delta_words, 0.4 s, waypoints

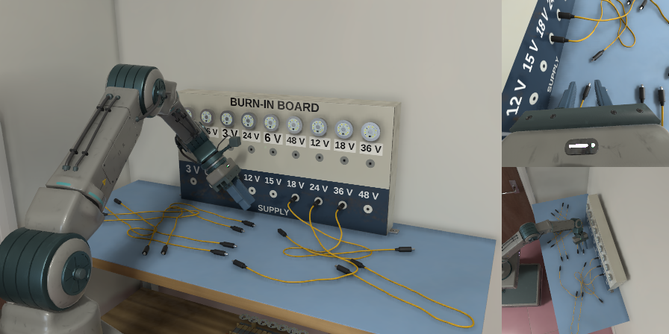R -18 478 1254, 62 76 -17, -25 -1 -97, 35. Base. Camera 545, -1 29 96, 100 2 0

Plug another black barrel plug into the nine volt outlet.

R left 1 down 51 B500500500
